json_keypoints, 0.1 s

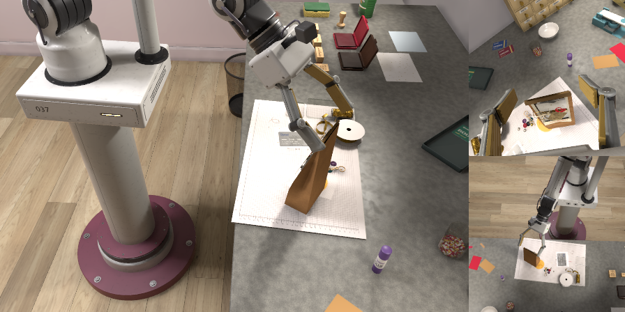R 286 613 983, 29 66 -70, 89 -45 -6, 108. Camera 840 508 1444, -70 -9 -71, -12 99 0
{"arm": {"points": [251.4, 534.2, 1066.6, 228.7, 642.3, 987.3, 342.6, 584.5, 979.1]}}

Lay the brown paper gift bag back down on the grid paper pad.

{"arm": {"points": [242.9, 514.4, 1040.4, 224.4, 637.3, 985.0, 339.6, 582.6, 973.3]}}
